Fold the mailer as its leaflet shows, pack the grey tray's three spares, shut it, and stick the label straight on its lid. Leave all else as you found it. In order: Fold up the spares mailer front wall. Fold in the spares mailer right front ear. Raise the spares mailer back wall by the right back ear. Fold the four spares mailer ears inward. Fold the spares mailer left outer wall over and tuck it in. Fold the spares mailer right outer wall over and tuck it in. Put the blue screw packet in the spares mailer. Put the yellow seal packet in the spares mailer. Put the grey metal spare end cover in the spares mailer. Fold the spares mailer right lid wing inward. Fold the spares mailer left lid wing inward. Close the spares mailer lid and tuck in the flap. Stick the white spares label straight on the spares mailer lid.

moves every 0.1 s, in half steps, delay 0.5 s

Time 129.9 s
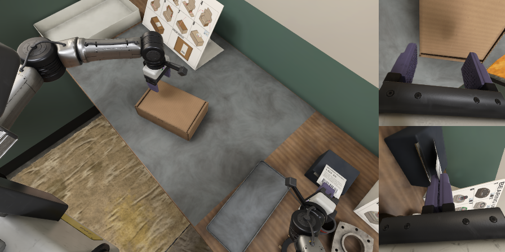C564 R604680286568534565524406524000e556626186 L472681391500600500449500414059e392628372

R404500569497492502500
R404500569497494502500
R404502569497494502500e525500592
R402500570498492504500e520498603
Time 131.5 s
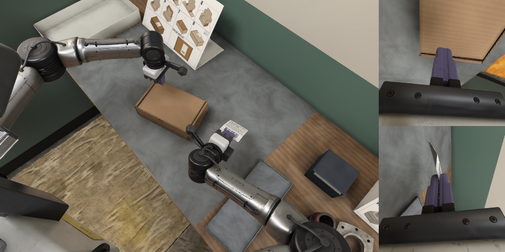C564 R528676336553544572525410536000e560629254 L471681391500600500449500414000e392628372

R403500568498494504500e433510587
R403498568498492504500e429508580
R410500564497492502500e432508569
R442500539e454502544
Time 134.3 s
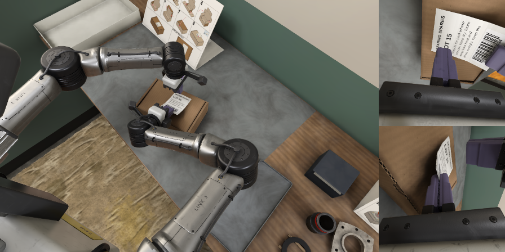C564 R481691363543550575525413543000e531642295 L491688381500600500450500413000e411632365

L500514500
hold
hold
R498500497498500501512
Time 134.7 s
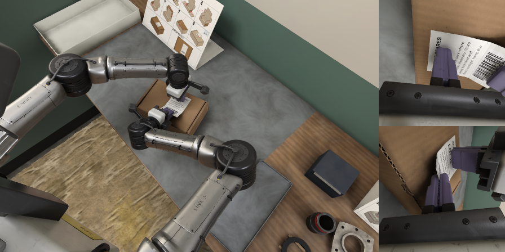C564 R481691363543550575525413543000e531642295 L491696380500600500450500413000e412636364

hold
hold
hold
hold
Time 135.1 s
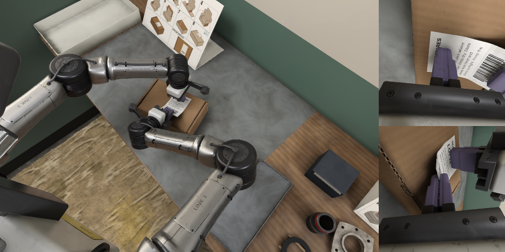C564 R481691363543550575525413543000e531642295 L491696380500600500450500413000e412637364

hold
hold
hold
R495496491
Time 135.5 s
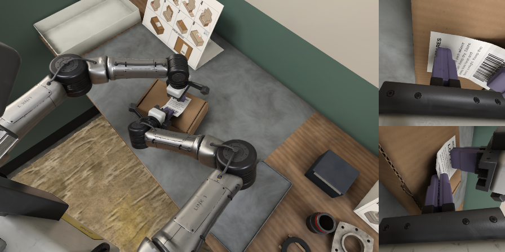C564 R481691363543550575525414544011e531642295 L491696380500600500450500413000e412637364

R487488475
R480482463e499492503 L499506498
R478480460e498492504 L498492497
R491478454e510492494 L489486481
R517470443e532484476 L476488456
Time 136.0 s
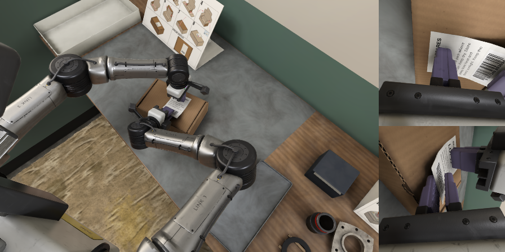C564 R480691362543550575525414544012e531642295 L491696380500600500450500413000e412637364

R540464434e551474460 L473500451
R548462432e554470454 L483510468
R547464434 L493516488
R547462434 L499518498
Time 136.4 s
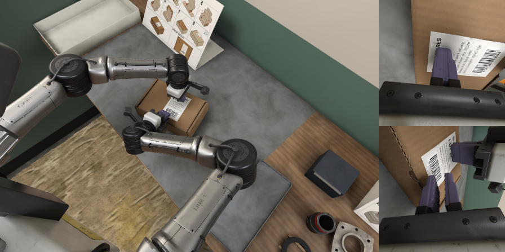C564 R476687356543550575525414544012e531641295 L490695380500600500450500413000e411636364

R536470448 L500514500
R518486473
L500504500
L499490498
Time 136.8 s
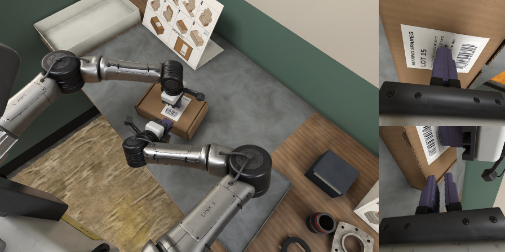C564 R485679340543550575525414544012e542636286 L486696372500600500450500413000e406636367

L490484483
L474486457
L471500452
L480512467e487500505
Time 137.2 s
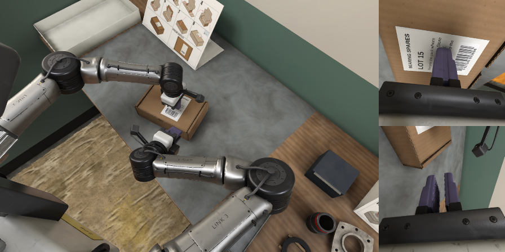C564 R489675333543550575525414544012e547633280 L486696372500600500450500413000e406637367

L495518487
L501518497
L500514500
R500500500 L500512500
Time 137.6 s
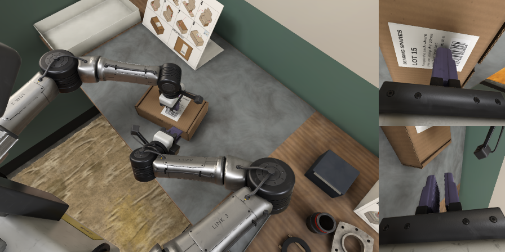C564 R490675334543550575525414544012e547633280 L483694366500600500450500413000e401636369

hold
hold
L493470504500500500540
L486428511
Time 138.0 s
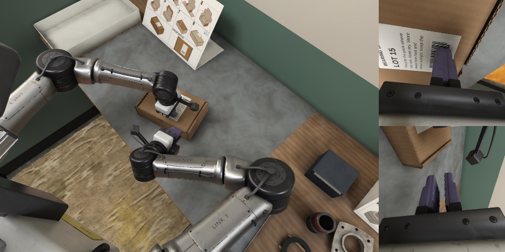C564 R489675334543550575525414544012e547633280 L481697364500600500450500413000e401636369

L465408528
L444422543
L428434550e429458522
L428444548e429462517
L454466532
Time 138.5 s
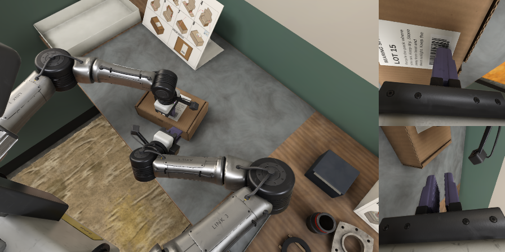C564 R490675333543550575525414544012e547633280 L479688365500600500450500413007e399633370

L484488512
hold
hold
hold
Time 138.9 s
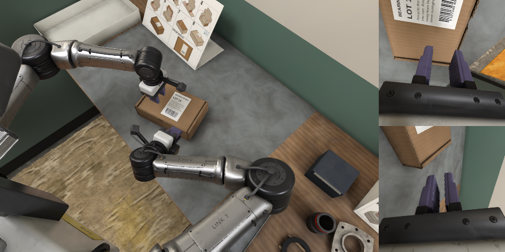C564 R489675334543550575525414544012e547634280 L467676374500600500450500413038e385624374

hold
hold
hold
hold
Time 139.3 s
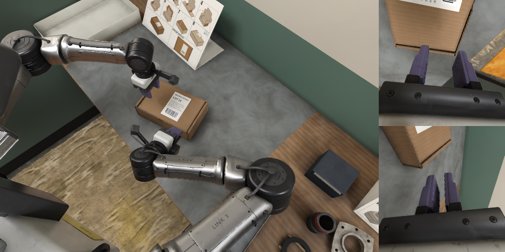C564 R490675334543550575525414544012e547633280 L465674375500600500450500413040e383624374

hold
hold
hold
hold
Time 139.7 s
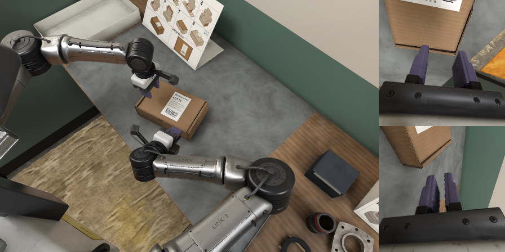C564 R490675334543550575525414544012e547633280 L465674375500600500450500413040e383624374

hold
hold
hold
hold
